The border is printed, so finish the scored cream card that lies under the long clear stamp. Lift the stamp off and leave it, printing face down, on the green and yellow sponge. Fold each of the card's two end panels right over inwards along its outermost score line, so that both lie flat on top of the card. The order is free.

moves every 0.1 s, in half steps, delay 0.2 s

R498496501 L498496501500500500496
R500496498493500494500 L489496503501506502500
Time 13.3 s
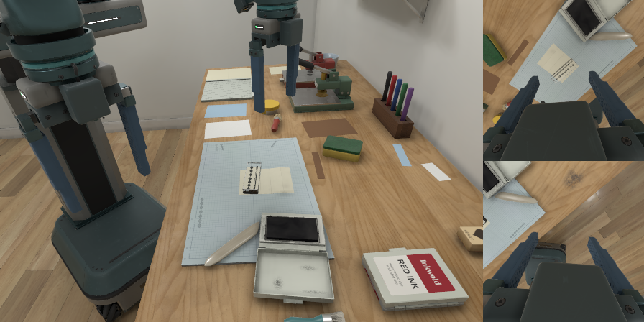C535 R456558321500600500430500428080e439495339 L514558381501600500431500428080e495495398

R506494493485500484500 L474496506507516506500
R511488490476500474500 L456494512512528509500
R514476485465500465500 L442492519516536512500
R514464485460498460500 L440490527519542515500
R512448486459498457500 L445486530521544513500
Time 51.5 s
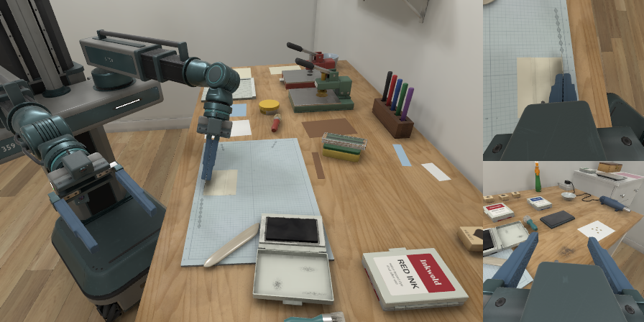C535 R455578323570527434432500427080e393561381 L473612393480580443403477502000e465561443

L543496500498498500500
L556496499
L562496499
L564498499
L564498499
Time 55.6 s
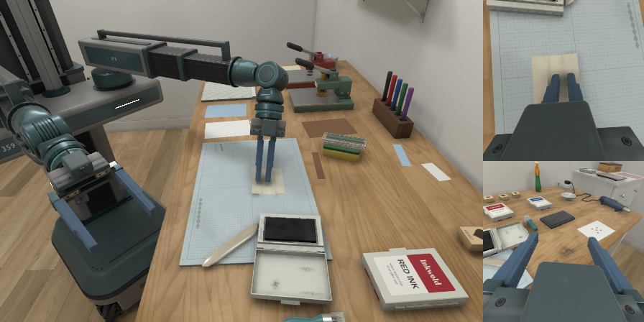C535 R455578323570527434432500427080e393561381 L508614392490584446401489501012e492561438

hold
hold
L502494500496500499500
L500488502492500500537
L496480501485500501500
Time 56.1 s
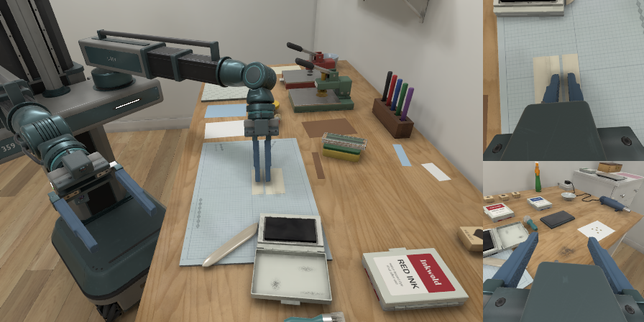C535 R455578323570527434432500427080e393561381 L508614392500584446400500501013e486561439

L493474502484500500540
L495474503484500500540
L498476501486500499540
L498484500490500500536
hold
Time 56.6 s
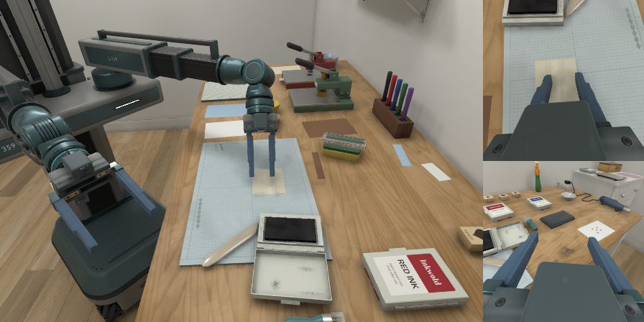C535 R455578323570527434432500427080e393561381 L507610392499577436400500501044e486561445

hold
hold
R498492501 L500492502
R498480501e500484500 L500480502e500484500
R498464501e500468500 L498464501e498468500
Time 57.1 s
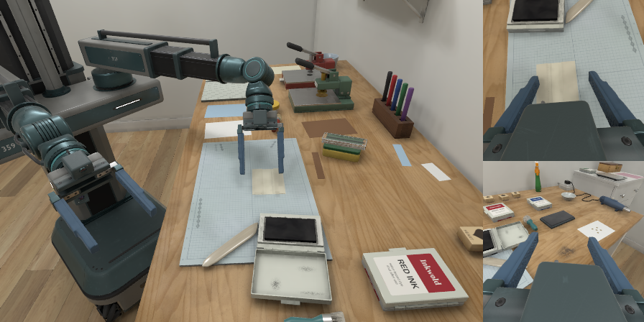C535 R455578323570527434432500427080e393561381 L507608392499575433400500501080e485561446

R500448500e500458500 L498448501e498458501
R500438500e500454500 L498438500e499454506
R500440502e500454500 L500440500e499454504
R498444501e500454502 L500442502e500454502
R498446501e500454500 L500446502e500454502
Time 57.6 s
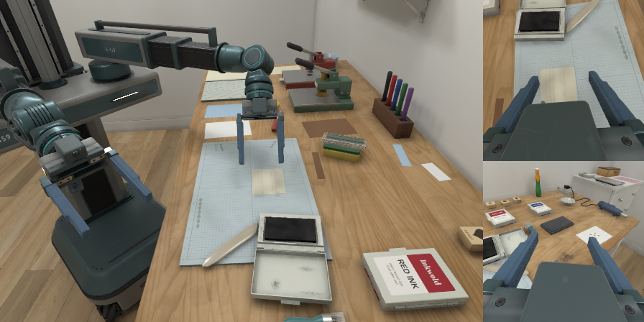C535 R455569323570526434432500427080e393553381 L507599392499574432400500501080e485553447

R498454500e500454498 L498454501e499454496
R498470500e502466499 L498470500e499466494
hold
hold
L498498501
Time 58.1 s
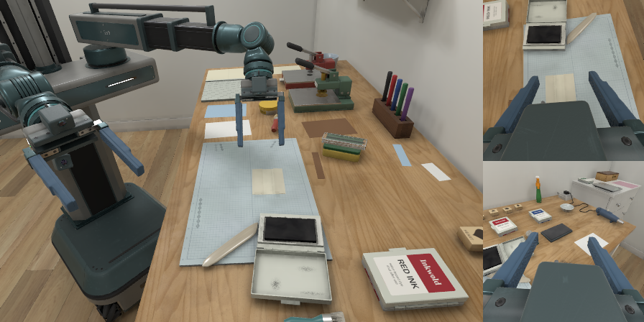C535 R455558322570527434432500427080e393541381 L507588392500574433400500501080e485541446

hold
hold
hold
hold
hold
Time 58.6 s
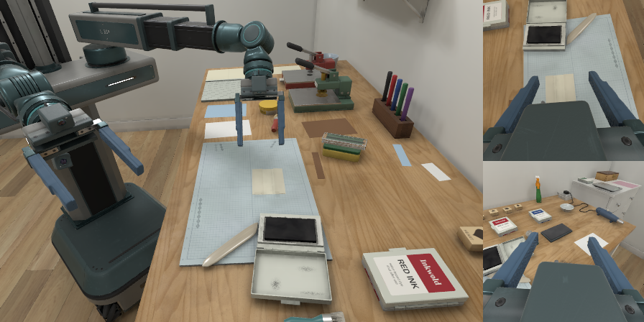C535 R455558322570527434432500427080e393541381 L507588392499574433400500501080e485541447

hold
hold
hold
hold
hold
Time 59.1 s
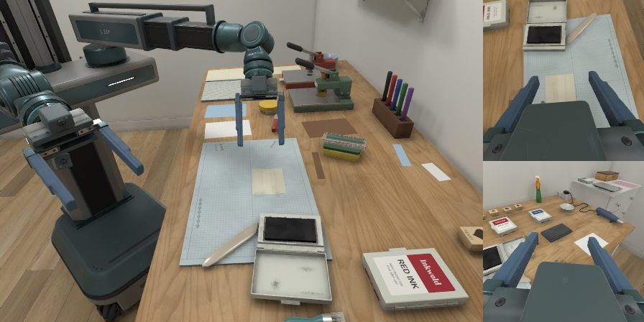C535 R455558322570527434432500427080e393541381 L507588392499574433400500501080e485541447

done
